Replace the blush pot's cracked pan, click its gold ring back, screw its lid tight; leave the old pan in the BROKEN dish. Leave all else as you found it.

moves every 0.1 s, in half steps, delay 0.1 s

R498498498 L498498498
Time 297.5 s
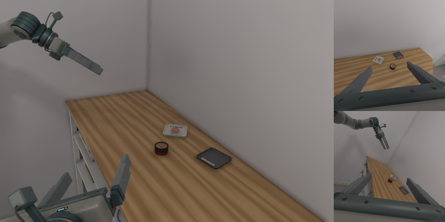C525 R466591371503510599593462501128e430655275 L442571489582555515529482406128e318559520

R498496498 L498494498
R498486498e500488500 L498486498e504490502
R500474496e498474500 L500472496e504476502
R500458496e498458500 L500456496e504460502
R498446496e502450502 L498444496e506454501
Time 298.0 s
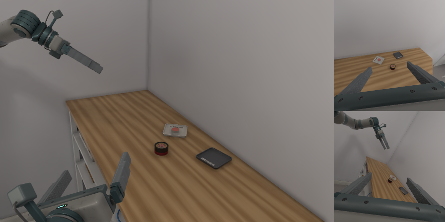C525 R466588372503510599593462501128e430653275 L442569489582555515529482406128e318557520

R498436498e510442501 L498434496e510456503
R498436498e510442501 L498434498e510456503
R500440498e506444501 L498440498e508454503
R500446496e500448500 L498446496e504450502
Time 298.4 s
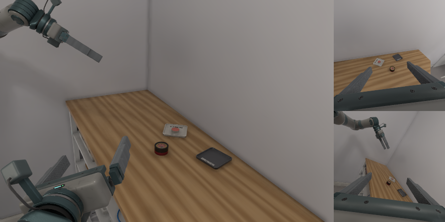C525 R466578372503510599593462501128e431644275 L442558489582555515529482406128e319549521

R498446496e500448500 L498446496e502448502
R498448496e500450500 L498446496e502450502
R498450498e498452502 L500450496e502450500
R498448498e500450502 L500448498e504452502
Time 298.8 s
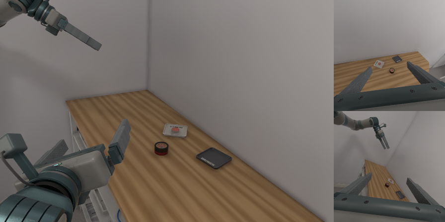C525 R466569371503510599593462501128e431634275 L442549489582555515529482406128e319539521

R498448498e500450502 L500448498e504452502
R498448496e498450500 L498448498e502452502
R500448496e498450500 L498448496e502450502
R500446496e500448500 L498444496e504450502
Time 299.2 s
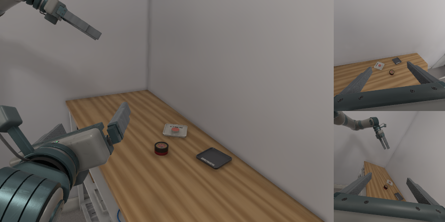C525 R466560372503511599593462501128e431625275 L442540489582555515529482406128e319530521

R498446498e500448500 L498446496e504450502
R498452498e494452501 L498452496e500448500
R498464498e488460501 L498462496e494448499
R498480496e490476501 L498478496e496466498
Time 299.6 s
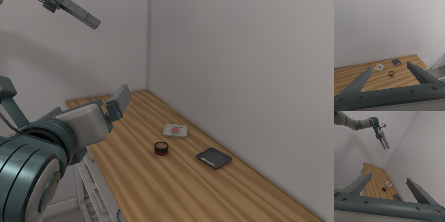C525 R466551372503510599593462501128e431616275 L442531489582555515529482406128e319521521

hold
hold
hold
R500496498
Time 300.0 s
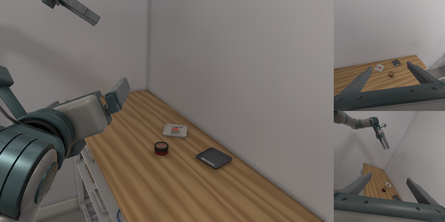C525 R466549371503510599593462501128e430613275 L442529489582555515529482406128e317516520

hold
hold
B505503504
B516508513
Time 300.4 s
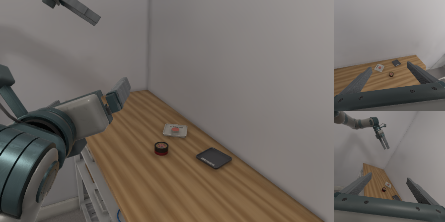C525 R466548372503510599593462501128e430613275 L442529489582555515529482406128e318516520

B530516524
B541522532
B547526537
B547526537
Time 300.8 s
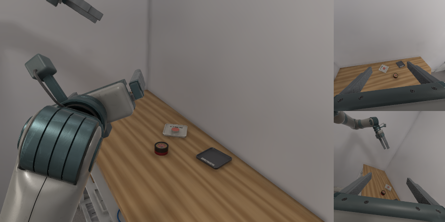C525 R473548387496510599592462507128e444613290 L442528502581555521535482408128e317517528

B542523533
B532517526
B518510517
hold
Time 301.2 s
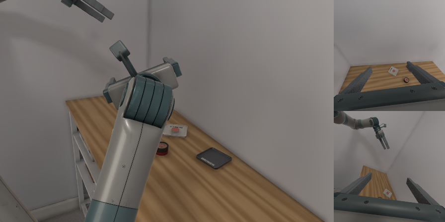C525 R485549418486511598591463517128e465613315 L443529530578556528544482412128e313516538

hold
hold
hold
hold
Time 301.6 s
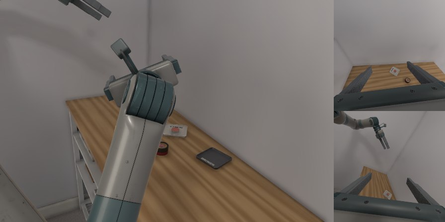C525 R484548417485510598591462517128e466613317 L440528529578555529545482413128e312516539

hold
hold
hold
hold
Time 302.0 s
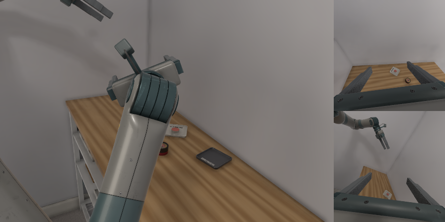C525 R485548419485511598591462518128e466613318 L441529531578556529545482413128e313516539

hold
hold
hold
R502512502505494489494 L515522488497506508494
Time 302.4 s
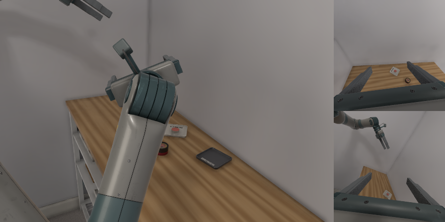C525 R485548419485510598591462518128e466613318 L441528530578555529545482413128e313516539

R505528508508488479488 L532546478494512517489
R510550515513480472500 L553574466493520525500
R514564521515474472495 L566592461495524531494
R516576522514472476500 L572602454498526534500
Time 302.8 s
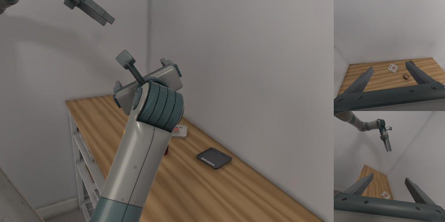C525 R486553420480508598585453521116e463615318 L446535527575562523541483411117e323524544

R516580522512472483494e483514530 L573602452500524534495
R514584521509474491500e487510534 L571598448499522532500
R516584520506476499494 L571598448501520530494
R516584522503478508500 L569598448503518528500
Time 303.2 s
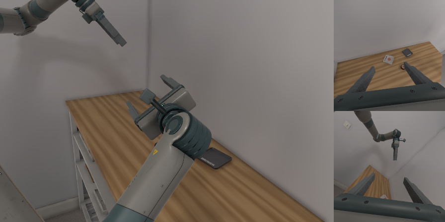C525 R489567425464503593575442531105e459618323 L459554520563577511530489405106e349540548

R519584524500482514495 L569598448505518528495
R523584524496484519500 L569598448505516528500
R523584524494486523494 L569598446505516528494
R525584524491490527500 L567598447505514528500
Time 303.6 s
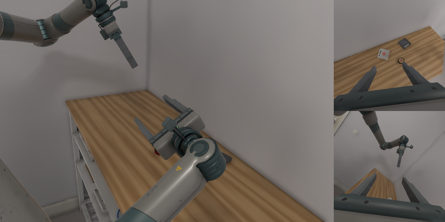C525 R492582430452499588575447540094e459618328 L472572511549587506521495402095e372550545

R525582526489492529494 L565598447505514526495
R527582527487496532500e510496535 L563598449505514526500
R529582529485500532500e510496535 L561600449505514526500
R531584529481504532500e507496531 L559602451505514526500
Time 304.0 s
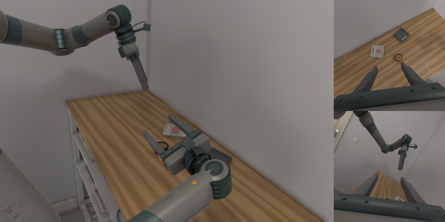C525 R497597434448495585580463547082e461617333 L484590503534594504512500401084e391557538

R533582531479508530500 L555604452503514526500
R535584530477512529500 L549608454501516528500
R534586533474516525500 L542612457499518528500
R533584531476518519500 L534616462497520528500
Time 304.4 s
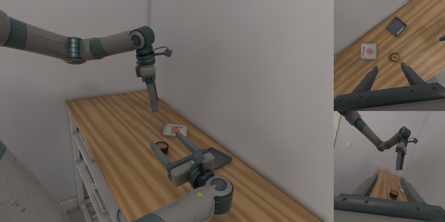C525 R504612440452495587587485547082e462617338 L494609494518598503503503400084e408563528

R531578529477518512500 L525616467497520528500
R524562522 L516600478498514518500
R516544514492508503500 L509578487
R509526509 L504548496
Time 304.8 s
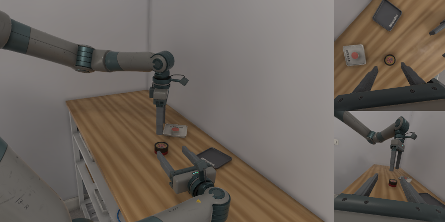C525 R509627445460502592592499540082e463616340 L500630489501600500491500400084e419568517

R505514506 L500526498500500500500
hold
hold
hold
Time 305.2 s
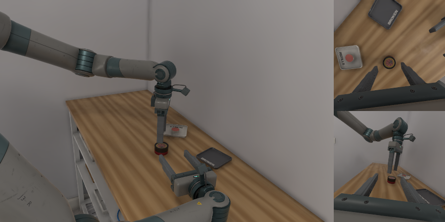C525 R511630447462503592592500538082e463616342 L500636488500600500490500401084e420571515

R498498498
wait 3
L498496498
R496496496 L496496498
hold
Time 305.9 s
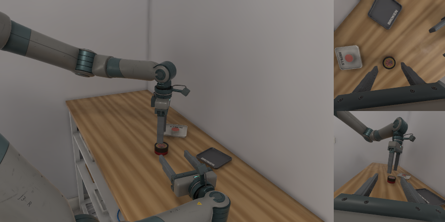C525 R511631447462503592592500538082e463616342 L500637488500600500490500401084e420571515

hold
hold
hold
L500516500
L502536500500500500492
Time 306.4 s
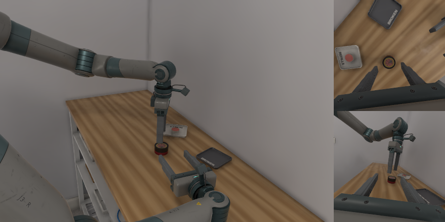C525 R511630447462503592592500538082e463616342 L500636488500600500490500401084e419571515

L502554498
L504560498
L502552500
L500540500
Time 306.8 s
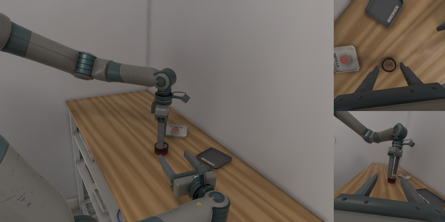C525 R511630447462503592592500538082e463616342 L501644488499600500490500401076e420574513

L498520500500500498500
hold
hold
L498498498
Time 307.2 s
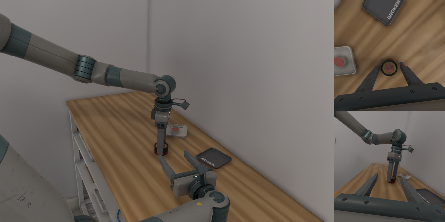C525 R511630447462503592592500538082e463616342 L501650488500600500490500401076e419576512

L498498498500500500460
L498498498500500500460
L498498498500500500460
L498498498500500500490
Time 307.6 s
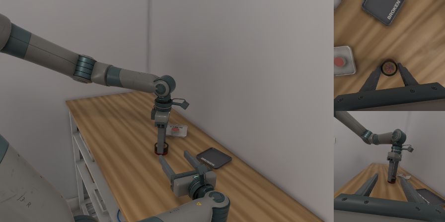C525 R511630447462503592592500538082e463616342 L501650488500600500490500401057e419576512

L498498498500500500490
L498498498500500500490
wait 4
R495504509 L498476498
R492510519 L497452492500502500500
R486518536 L493424473500510500500
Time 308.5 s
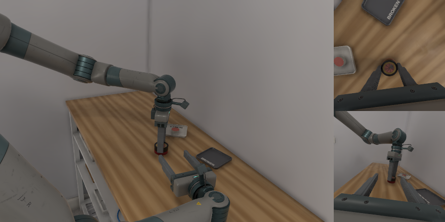C525 R510631447462503592592500538082e463616342 L501648488500600500490500401057e419576512

R481522546 L487414451500518500500
R476520555 L484424445500520500500
R476514555 L485444453500516500500e516476502
R479506545 L491466469500510500500e515474504
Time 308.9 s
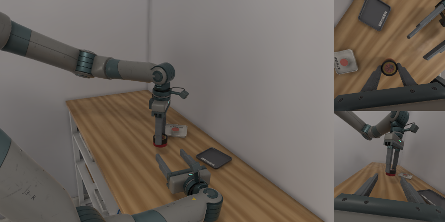C525 R507635456462503592592500538082e462616347 L499635480500600500480500402057e420572514

R485502532 L494480481e513476505
R490500519 Le508484503
R493498511
R496498504
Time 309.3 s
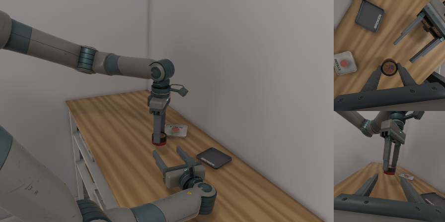C525 R505636462462503592592500538082e461616352 L498632477500600500477500403057e422568515

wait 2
R498498498
hold
R496498500500500500497
R491498513500500500497
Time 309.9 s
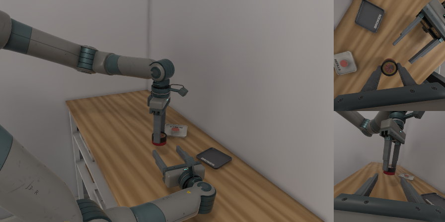C525 R505636462462503592592500538082e461616352 L498632477500600500477500403057e422568515

R483498530
R475500553e495490547
R469500568e492488557
R467500572e492486559
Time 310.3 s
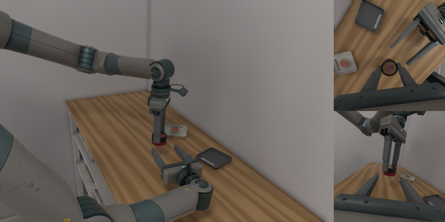C525 R503636467462503592592500538079e460615356 L498632477500600500477500403057e422568515

R469502566500500498497e495488551
R475500551e499488542
R482498536e501490532
R488498521
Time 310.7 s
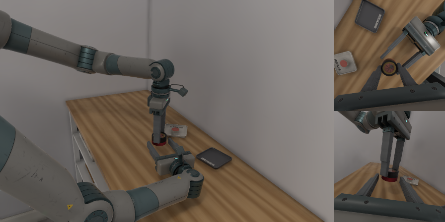C525 R497637479462503592592500538076e459614364 L498632477500600500477500403057e422568515

hold
R498498500
hold
R498496496500500500460
